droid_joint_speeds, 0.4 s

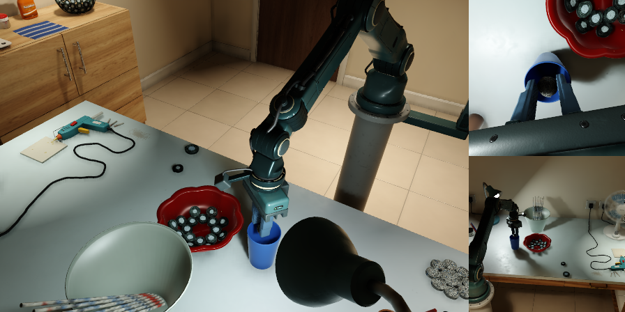R joints 9 53 74 1 52 27, 575 -89 875, 1 -1 -100, -59 -80 0, 28. Camera 1045 124 1472, -67 -40 -63, -52 85 1

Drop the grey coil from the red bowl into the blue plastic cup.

[-0.01, 0.03, -0.01, 0.00, 0.00, 0.01, 0.77]
